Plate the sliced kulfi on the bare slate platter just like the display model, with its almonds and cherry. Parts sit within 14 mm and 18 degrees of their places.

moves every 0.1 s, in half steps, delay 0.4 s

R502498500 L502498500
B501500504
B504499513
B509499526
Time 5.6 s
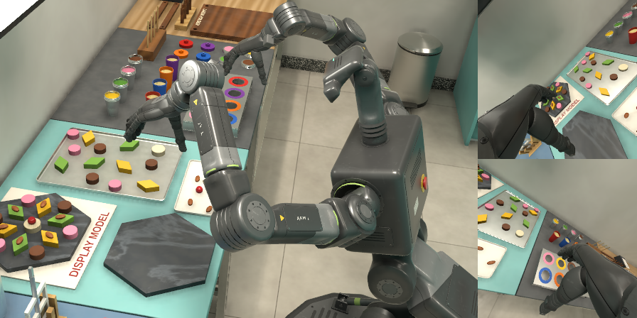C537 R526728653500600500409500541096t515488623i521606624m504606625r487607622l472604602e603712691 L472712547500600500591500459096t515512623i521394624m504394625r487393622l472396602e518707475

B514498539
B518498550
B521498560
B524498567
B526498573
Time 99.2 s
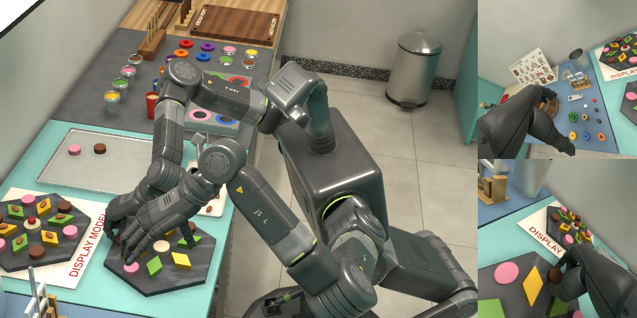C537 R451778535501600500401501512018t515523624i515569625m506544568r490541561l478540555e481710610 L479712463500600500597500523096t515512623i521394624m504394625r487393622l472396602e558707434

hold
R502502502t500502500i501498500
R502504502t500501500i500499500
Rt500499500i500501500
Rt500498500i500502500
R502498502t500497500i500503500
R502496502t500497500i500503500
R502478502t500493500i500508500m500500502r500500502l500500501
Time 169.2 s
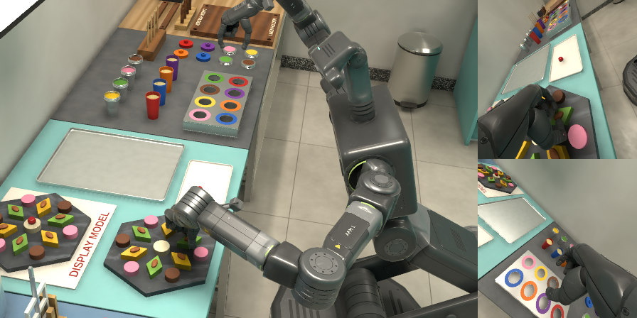C537 R518720686501600500400501502032t515514624i515579626m506544574r490540566l479539559e583723728 L491778537500600500526500403013t517474607i518435608m507456569r490459562l479460556e557737469

L513496604500504500500m500500501l500501501e448488546
L513498604r500501501e447488550
L511498602502504500500r500501501e449490552
L511498602502504502500l501500501e448488560
L512502598502504502500r500500501e452490560
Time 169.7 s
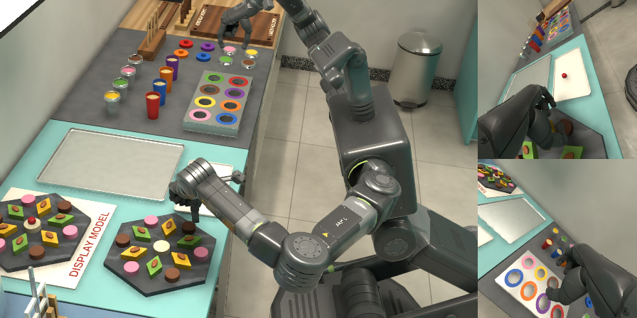C537 R518720686501600500400501502032t515514624i515579626m506544574r490540566l479539559e583723728 L493772557501600499523499403020t516477606i517429608m506456573r490459564l478460558e549733475

L513506588500504500500e456494561
L510518564500504500500e468502546
L505526541502504500500
L502522518
L501512504
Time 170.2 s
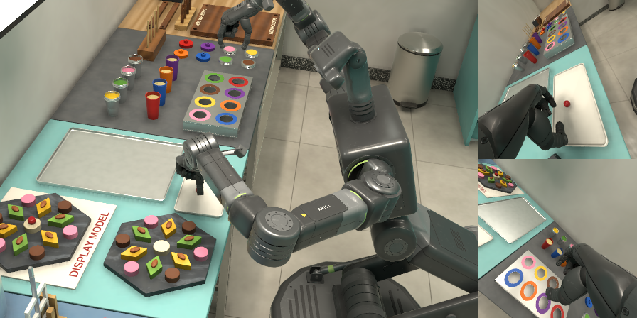C537 R518721686501600500400501502032t515514624i515579626m506544574r490540566l479539559e583723728 L496773584500600500519500402020t516477606i517429608m507456574r490460566l479461560e536729490

L502504498
hold
hold
hold
hold
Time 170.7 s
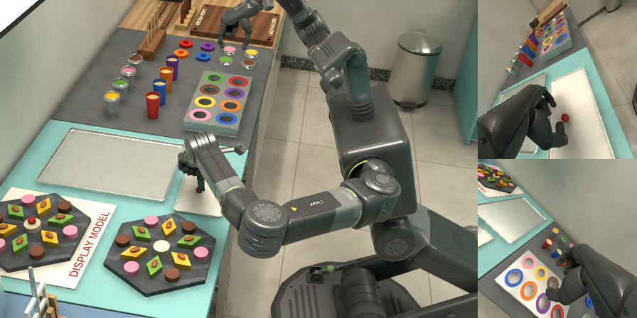C537 R517720686501600500400501502032t515514624i515579626m506544574r490540566l479539559e583723728 L496778591500600500517500401020t516477606i517429608m507456574r490459566l479461560e531731497

hold
L501498496
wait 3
L502520498t501495500i501505500
L502540498
L502546496i501505500
L500532498i500505500
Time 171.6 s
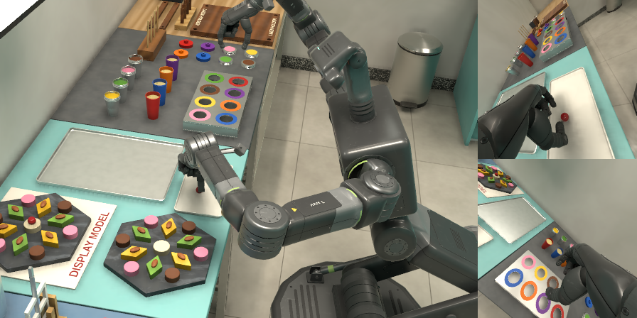C537 R518721686501600500400501502032t515514624i515579626m506544574r490540566l479539559e583723728 L496778591500600500517500401020t516477606i517429608m507456574r490459566l479461560e531731496

L502516498t500499500i500505500
Lt500498500i500505500
Lt500497500i501505500
Lt500499500i500501500
Lt500499499i500502499m500500499r500500499l500500499
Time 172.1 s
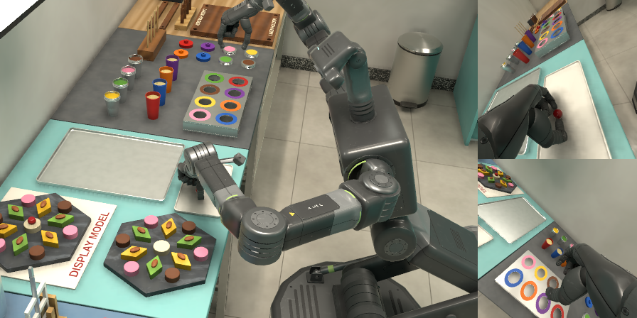C537 R517721686501600500400501502032t515514624i515579626m506544574r490540566l479539559e583723728 L496786591500600500517500401012t517472606i518435608m507456574r490459566l479461560e531736496

L500496498m500500497r500500497l500500497
L500478498t500497499i500503499
L501456494m500500497r500500497e502474500
L495434477m500500497r500500497l500499498
L486428454r500499498
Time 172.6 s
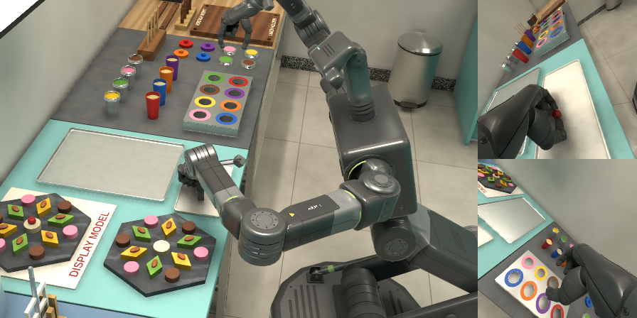C537 R518720686501600500400501502032t515514624i515579626m506544574r490540566l479539559e583723728 L496787591500600500517500401009t517471607i518439608m507456574r490459566l479461560e531736496

L475446426
L470472405
L465490397e532508458
L465496397e531508462
L465498397e528508467
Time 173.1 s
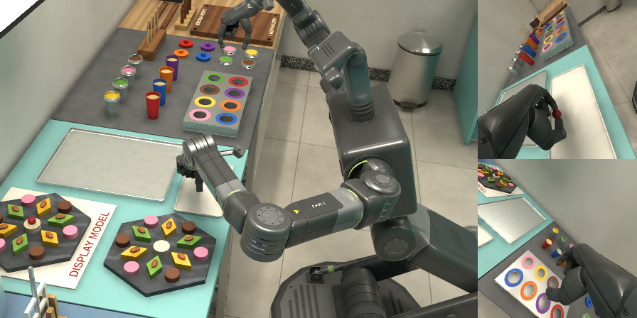C537 R518720686501600500400501502032t515514624i515579626m506544574r490540566l479539559e583723728 L495776587500600500517500402007t517469606i518439608m507456569r490459561l479460556e533731494

L467500395
L467498397
L465500395
L466504401
L469508409e507504493
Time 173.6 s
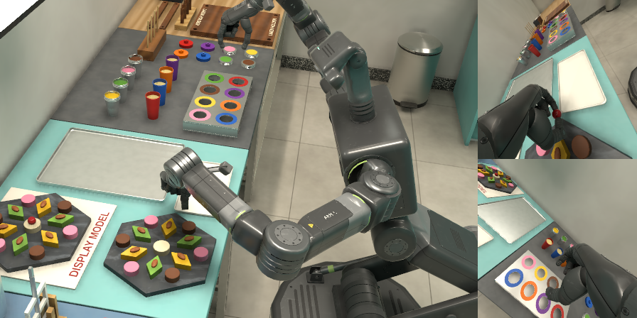C537 R518720686501600500400501502032t515514624i515579626m506544574r490540566l479539559e583723728 L485772561500600500517500402007t517469606i518439608m507456569r490459561l478460556e541733483

L480522437
L490532465
L498528486
L499512496
L502502500
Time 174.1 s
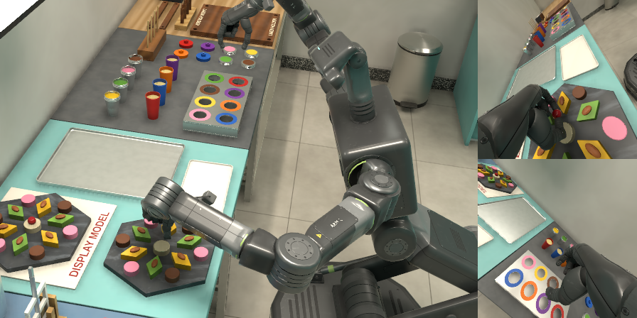C537 R518721686501600500400501502032t515514624i515579626m506544574r490540566l479539559e583723728 L476773536500600501517501401007t517469606i518439608m507456569r490459561l479460556e546736478

L502500502
hold
hold
hold
hold
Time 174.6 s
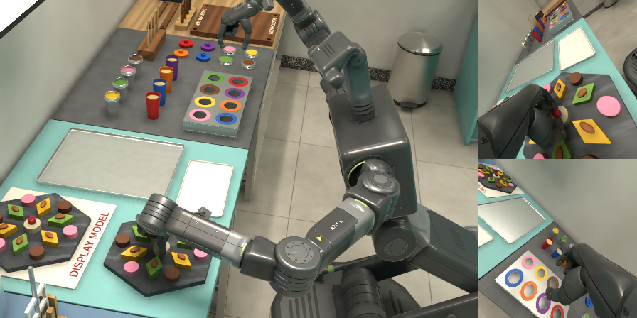C537 R518720686501600500400501502032t515514624i515579626m506544574r490540566l479539559e583723728 L475779531500600500517500401007t517469606i518439608m507456569r490459561l479460556e546738477

hold
hold
L504496501
hold
L502498500
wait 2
L502500500t500500499i500502499
L502504500t499500500i500501500
Lt500501500i500499500
Lt500502500i500498500
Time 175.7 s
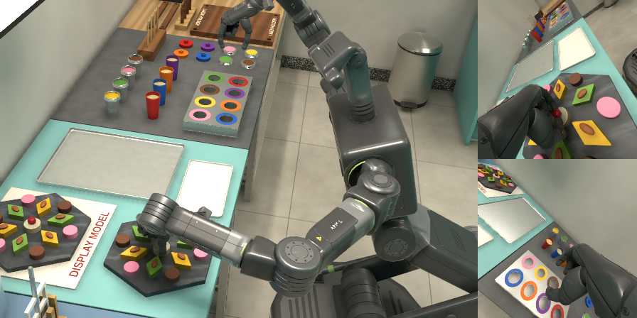C537 R518720686501600500400501502032t515514624i515579626m506544574r490540566l479539559e583723728 L475779531500600500517500401007t517469606i518439608m507456569r490459561l479460556e546738477

Lt500503500i500497499
L502494498t500503501i500497500
L502480498t500508501i499491500m500500502r500500502l500500501
L502462498t498512501i498487500m500500504r500501503l500501502
L509438493t497515507i497484506l500501503
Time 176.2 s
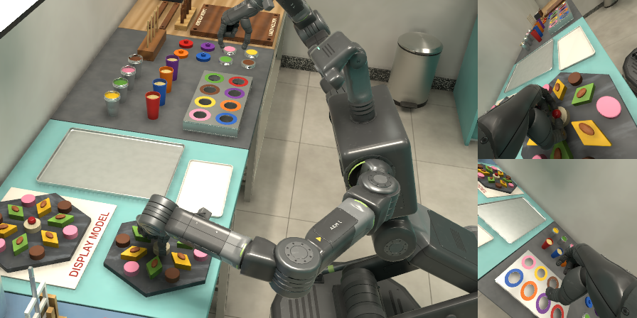C537 R518720686501600500400501502032t515514624i515579626m506544574r490540566l479539559e583723728 L475780531500600500517500401009t517471606i518437608m507456569r490459561l478460556e546738477

L518422484t497515513i498487511m500500503r500500502e509468495
L532416470t499510510r500500502e522466485
L546422457t500505505i500495506l501500501e533472476
L557434445t498501501m500500501
L564444440t500500501
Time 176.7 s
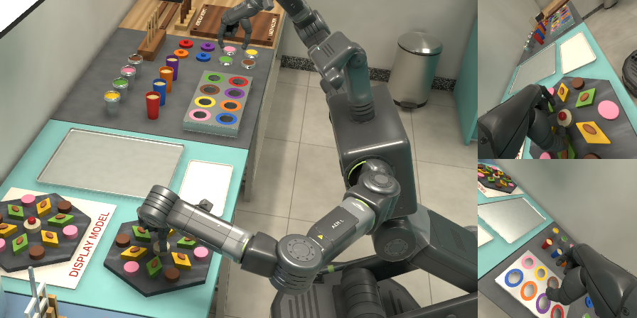C537 R517720686501600500400501502032t515514624i515579626m506544574r490540566l479539559e583723728 L476771530500600500517500401032t515486611i515421612m507456572r490460564l478461558e547736477

L569454434t501500500
L569462434
L564470440
L555478450
L541484463
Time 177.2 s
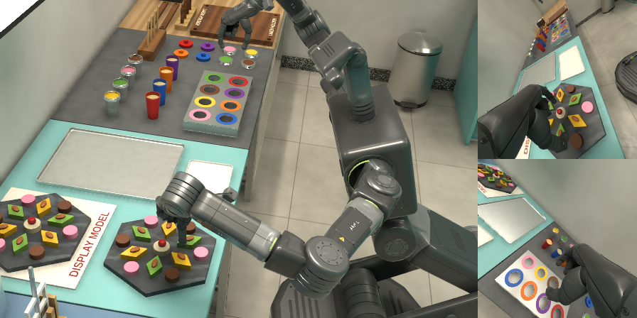C537 R518720686501600500400501502032t515514624i515579626m506544574r490540566l479539559e583723728 L489754518500600500517500402043t514493620i515413620m507456574r490460566l479461559e557730470

L528490473
L516494486
hold
hold
hold
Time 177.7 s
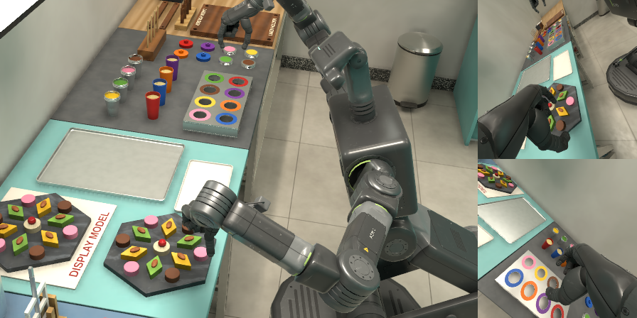C537 R518720686501600500400501502032t515514624i515579626m506544574r490540566l479539559e583723728 L502748504500600500517500402043t515493619i515413620m507456574r490460566l479461559e570731463

hold
hold
hold
hold
hold
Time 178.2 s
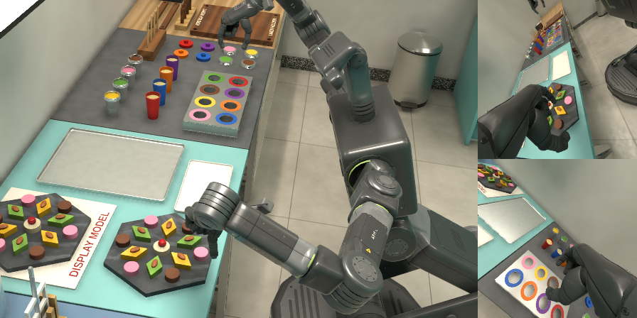C537 R518720686501600500400501502032t515514624i515579626m506544574r490540566l479539559e583723728 L504748503500600500517500401043t515493619i515413620m507456574r490460566l479461559e572731462

hold
hold
hold
hold
hold
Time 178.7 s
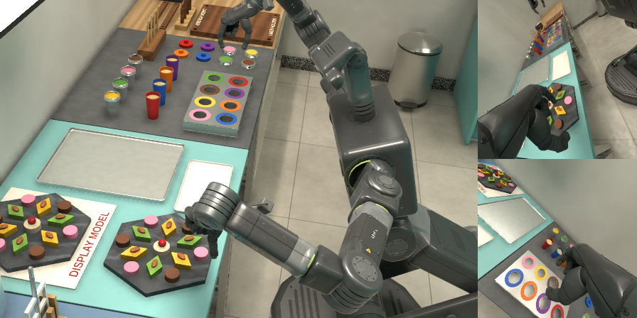C537 R518720686501600500400501502032t515514624i515579626m506544574r490540566l479539559e583723728 L504748503500600500517500401043t515493619i515413620m507456574r490460566l479461559e571731462

done
